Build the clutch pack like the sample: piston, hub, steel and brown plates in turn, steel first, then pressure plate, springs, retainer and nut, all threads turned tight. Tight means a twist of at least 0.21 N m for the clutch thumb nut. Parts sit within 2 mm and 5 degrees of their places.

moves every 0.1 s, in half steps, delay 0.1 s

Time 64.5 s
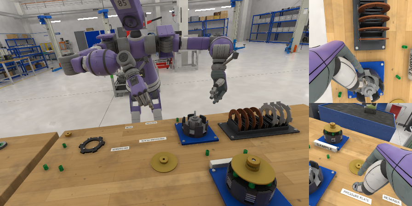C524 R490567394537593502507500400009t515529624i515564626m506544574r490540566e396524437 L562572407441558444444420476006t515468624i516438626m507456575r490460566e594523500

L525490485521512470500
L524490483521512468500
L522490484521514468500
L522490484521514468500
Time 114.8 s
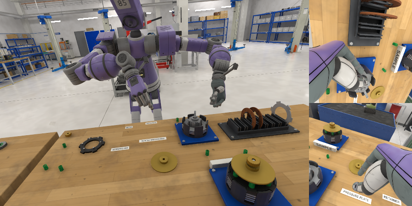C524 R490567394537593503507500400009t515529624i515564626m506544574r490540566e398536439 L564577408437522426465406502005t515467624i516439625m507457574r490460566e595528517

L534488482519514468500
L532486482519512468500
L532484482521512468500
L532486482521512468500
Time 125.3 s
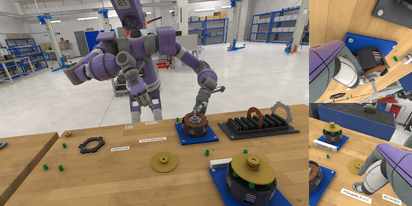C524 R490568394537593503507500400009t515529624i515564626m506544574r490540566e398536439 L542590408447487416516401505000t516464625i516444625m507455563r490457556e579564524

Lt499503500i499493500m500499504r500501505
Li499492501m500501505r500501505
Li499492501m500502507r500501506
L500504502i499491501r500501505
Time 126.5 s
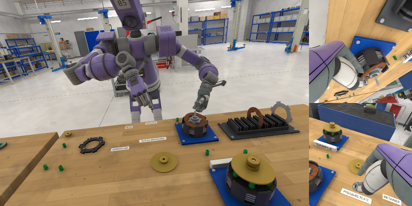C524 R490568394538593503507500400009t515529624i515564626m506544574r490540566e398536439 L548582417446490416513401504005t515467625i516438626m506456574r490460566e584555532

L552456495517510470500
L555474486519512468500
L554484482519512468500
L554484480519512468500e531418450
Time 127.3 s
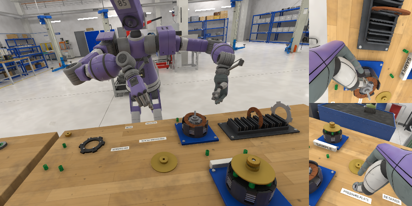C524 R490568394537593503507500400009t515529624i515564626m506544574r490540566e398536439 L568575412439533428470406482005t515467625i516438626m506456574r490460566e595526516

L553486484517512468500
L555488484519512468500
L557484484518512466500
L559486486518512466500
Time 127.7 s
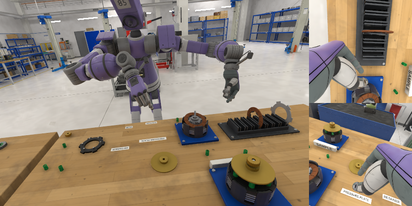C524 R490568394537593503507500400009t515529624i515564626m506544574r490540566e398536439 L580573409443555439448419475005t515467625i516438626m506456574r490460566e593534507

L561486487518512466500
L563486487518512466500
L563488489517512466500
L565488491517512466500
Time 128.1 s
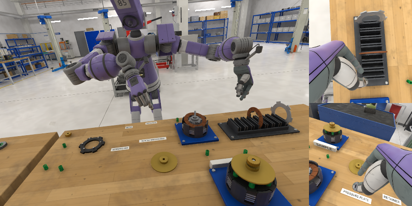C524 R490568394537593503507500400009t515529624i515564626m506544574r490540566e398536439 L594570407454574451428437471005t515467625i516439626m506456574r490460566e591535497

L567488491517514466500
L572488492516514464500
L572490494514514464500
L576490496514514464500
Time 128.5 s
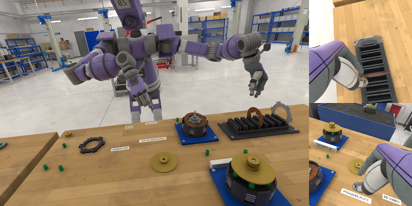C524 R490568394537593503507500400009t515529624i515564626m506544574r490540566e398536439 L609569406470589464412460473005t515467625i516439626m506456574r490460566e589533490

L574492494515514466500
L576492494516514464500
L572496494516514464500
L568510497515514466500
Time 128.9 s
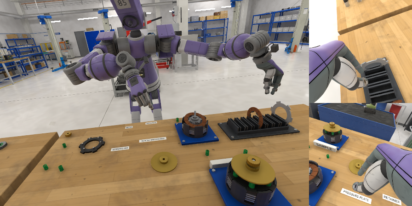C524 R490568394537593503507500400009t515529624i515564626m506544574r490540566e398536439 L624567406489597477403484480005t515467625i516439626m506456574r490460566e587532484

L558528498511512473500
L534544498506506483500
L514544499
L504528500
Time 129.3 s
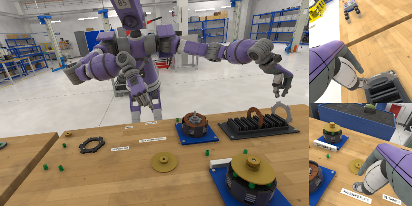C524 R490568394537593503507500400009t515529624i515564626m506544574r490540566e398536439 L633574406501599483401498484005t515467625i516439626m506456574r490460566e586534482

hold
hold
hold
R508502501496492502500 L500514498
R517504504492482505500 L500528498500502500500
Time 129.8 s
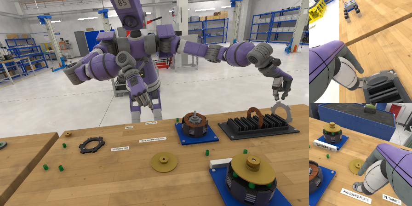C524 R490568394537593503507500400009t515529624i515564626m506544574r490540566e398536439 L633575406501598482401498484005t515467625i516439626m506456574r490460566e585534483

R525506507489474507500 L500536500
R527508507489472507500 L500530500t499497500i500505500
R529508509487468509500 L500520500t500495500i501507500
R531510511485466510500 Lt500494500i501507500
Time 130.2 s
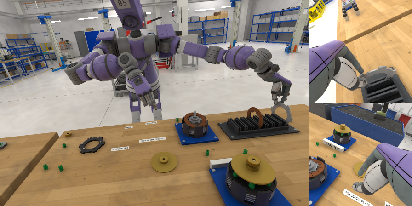C524 R495569396532595502525493404009t515529624i515564626m506544574r490540566e400536438 L633582405501598483401498485003t515466625i516441626m506456574r490460566e585537483

R533508511485466510500 Lt500494500i501507499
R533510509487466509500e515490492 Lt500495500
R533510509485466508500e515488492 Lt500498499
R531510511485466508500 Lt501494498i501507498m500500499r500500499
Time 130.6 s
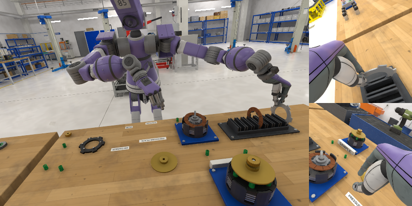C524 R501571397525597499549487414009t515529624i515564626m506544574r490540566e404534436 L633582405501598483401499485000t515461625i517446626m506456574r490460566e585537483

R531508511485466510500 Lt501490496i502511496m500500497r500500497
R533508511485464510500 Lt501489496i502512496
R533510511485464510500 Lt501489496m500500497r500500497
R531512511487466509500 Lm500500497r500500497
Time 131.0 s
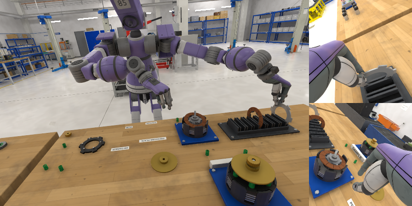C524 R508573399519598494570482431009t515529624i515564626m506544574r490540566e408532435 L633582406501598483401498485000t515461624i517447626m506456571r490460563e585537483

R531510511485466510500 Lm500500497
R531510511485466510500 Lm500500497r500500497
R533508511485464510500
R533510511485464510500 Lm500500497r500499497
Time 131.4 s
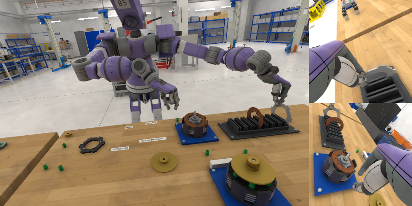C524 R514575401514598487586482452009t515529624i515564626m506544574r490540566e414530434 L633582405501598483401499485000t515461624i517448626m506456568r490459559e585537483

R531510511487466507500
R532510513485464510500 Lm500500497
R531510511485464510500e532482497 Lr500499499
R533510511485464510500
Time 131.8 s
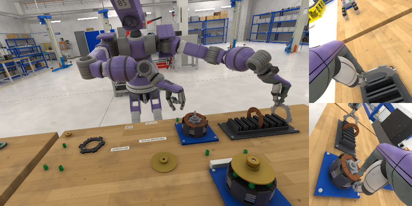C524 R520577403511597480596484477009t515529624i515564626m506544574r490540566e420528433 L633582405501598483401499485000t515461624i517448626m506456564r490458557e585537483

R531510511485466510500 Lm500499499r499499499
R529510511485466510500
R529510511485464510500
R531510511485464510500
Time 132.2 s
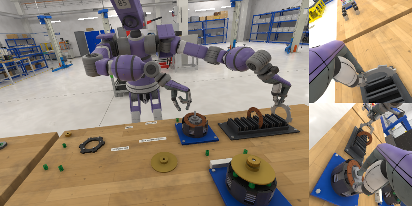C524 R527579405510596473599490502009t515529624i515564626m506544574r490540566e428527433 L633582405501598483401499485000t515461624i517448626m506455563r489457556e585537483

R529510511487468507500
R527510509489472507500
R521512508489476507500
R517512506490480505500
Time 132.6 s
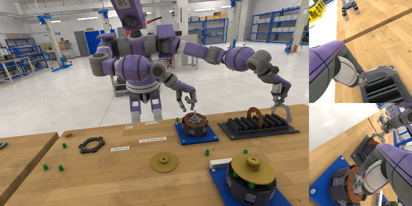C524 R533581406511594467597497525009t515529624i515564626m506544574r490540566e435528434 L633582405501598483401499485000t515461624i517448626m506455563r489457556e585537483

R508518503494488503500
R502522502
R500522502
R500518502
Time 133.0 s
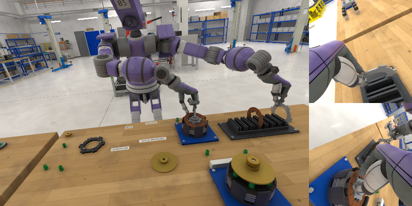C524 R534585407512593464595500532009t515529624i515564626m506544574r490540566e437530435 L633582405501598483401498485000t515461624i517448626m506455563r489457556e585537483

R498514502
R498514502
R500512500e500516504
R500512500e500520504
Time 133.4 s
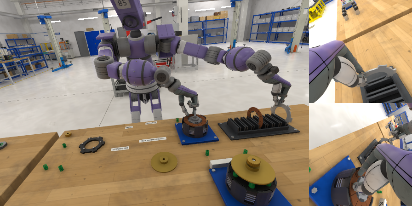C524 R534588407512593464595500532009t515529624i515564626m506544574r490540566e437532435 L633582405501598482401498485000t515461624i517448626m506455563r489457556e585537483

R500498500 Le502494502
R500478500
R500454498
R500444498
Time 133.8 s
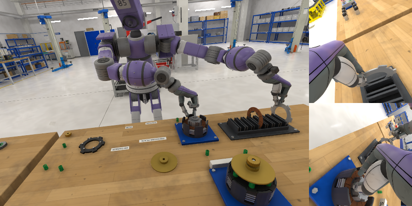C524 R534586407512593464595500532009t515529624i515564626m506544574r490540566e436531435 L633582405501598482401499485000t515461624i517448626m506455563r489457556e585536483

R500440500
R500448500
R500470500
hold
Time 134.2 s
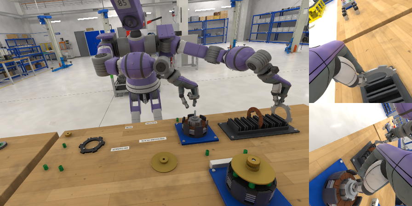C524 R534575407512593464595500532009t515529624i515564626m506544574r490540566e436526434 L633582405501598482401498485000t515461624i517448626m506455563r489457556e585536483

hold
R500500500
R498500500502502500500 L500496500t502489496
R492498497504508498500 L500476500
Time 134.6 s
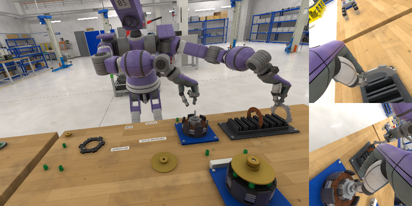C524 R534574407512593465595500531009t515529624i515564626m506544574r490540566e436526434 L633582405501598483401498485000t515461624i517448626m506455563r489457556e585536483

R485498494508518495500 L500450500
R477496492511524493500 L498420500
R475496493513528493500 L498402500
R471494489513532491500e463494494 L496394500498498502500
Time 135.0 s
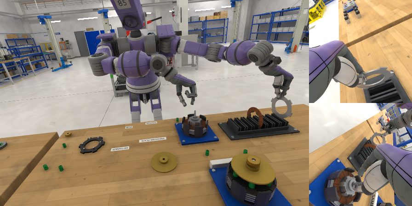C524 R530574406511595469598494516009t515529624i515564626m506544574r490540566e430527433 L633568405501598482401499485000t516461624i517448626m506455563r489457556e586532482

R471496489513534491500 L488398499497496506500
R469494489515534490500 L470430501492494515500
R469496489515536490500 L450464503485492526500
R469496489515536490500 L442494504481490530500e512498523
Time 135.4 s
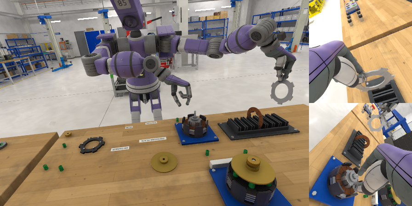C524 R524573404511597476599487491009t515529624i515564626m506544574r490540566e423527433 L627553406492597476403487481000t516460624i517447626m506455563r489457556e587527482

R469496489515534490500 L440506504481488532500e511504527
R469494489515534490500 L440510504481488532500
R469494489515534490500 L438510505481490532500
R469496489515534490500 L440508504481490532500
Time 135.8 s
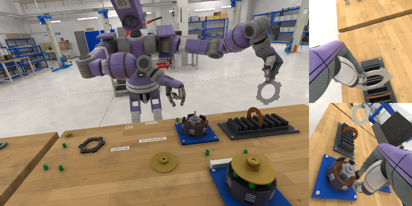C524 R518572402513598484592482466009t515529624i515564626m506544574r490540566e416529433 L614554406474589463410464477000t516460624i517447626m506455563r489457556e589529488

R467496489515536490500 L440510504482490534500
R469494489515536492500 L440510504481490532500
R469496489515534492500 L440512502481490532500
R469494489515534490500 L440512502481488532500
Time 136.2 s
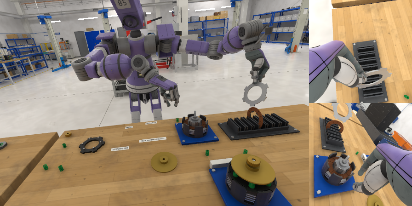C524 R511571400516598491579482442009t515529624i515564626m506544574r490540566e410532435 L601556406458575449422442477000t516460624i517447626m506455563r489457556e591532495

R467496489515534490500 L440512504483488532500
R469496489515534490500e478506504 L438512505481490532500e511496547
R469496489515534490500 L438516505481490532500
R469494489513534491500 L440518504481490532500
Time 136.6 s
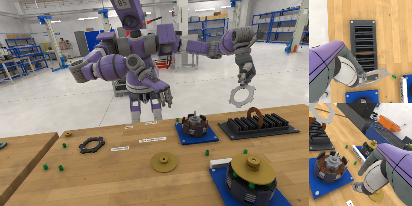C524 R505570399522598497561484423009t515529624i515564626m506544574r490540566e405534436 L588558407448558437439423480000t516461624i517447626m506455563r489457556e593532504

R467496489515536490500 L438518503481490532500
R467496491515536492500 L438518503479490532500
R467496489515536492500 L438520503479490532500
R467496489515534490500 L438522503481490532500
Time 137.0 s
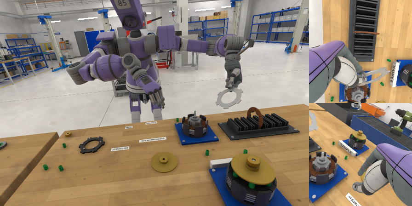C524 R498569397528596500539489408009t515529624i515564626m506544574r490540566e402536437 L575561407442536427459410487000t516461624i517447626m506455563r489457556e595529514

R469496491515534490500 L438522503481490532500
R469496491513532493500e486500503 L438524503481488532500
R475496493511528493500e490498501 L438522503479488532500
R477498492509524493500 L438522503479490532500
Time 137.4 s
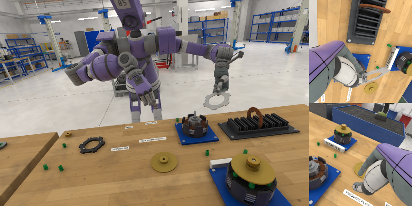C524 R492568395535594503517496401009t515529624i515564626m506544574r490540566e399537438 L562565407443513419482402497000t516461624i517447626m506455563r489457556e592541520

R481498494510520495500 L438520503481490532500
R487498495506512497500 L436522501481490532500
L436524501481490530500
L442532502483492528500
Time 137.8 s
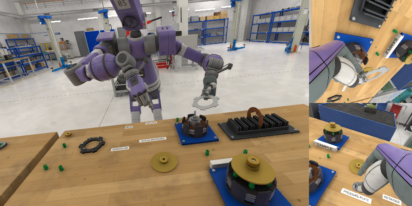C524 R490568394537593503507500400009t515529624i515564626m506544574r490540566e398537439 L549569408449490415504401509000t516461624i517447626m506455563r489457556e585556525

L454538501486492522500
L472546501491496513500
L486554501497498506500
L496556500
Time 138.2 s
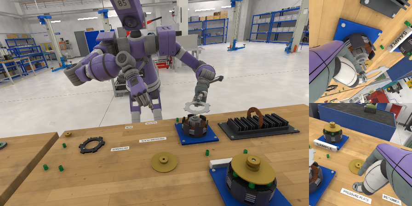C524 R490568394537593503507500400009t515529624i515564626m506544574r490540566e398537439 L543577408454479414515402516000t516461624i517447626m506455563r489457556e577566527

L498550500
L500528500
L500510500
hold
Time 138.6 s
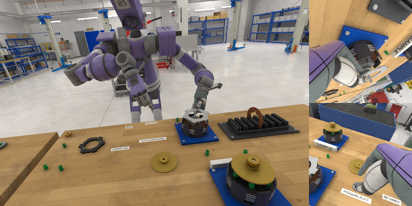C524 R490568394537593503507500400009t515529624i515564626m506544574r490540566e398537439 L543584408454479414515402516000t516461624i517447626m506455563r489457556e575568528

hold
hold
L500500502504506498500
L502502502510510495500
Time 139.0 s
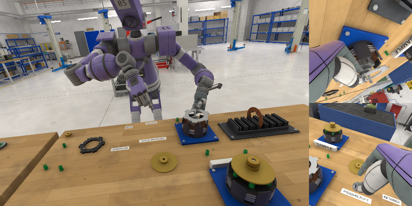C524 R490568394537593503507500400009t515529624i515564626m506544574r490540566e398537439 L542584408452480414514402515000t516461624i517447626m506455563r489457556e575567527

L502506502513512495500
L502510500513512495500
L500514502
L500518502502504498500
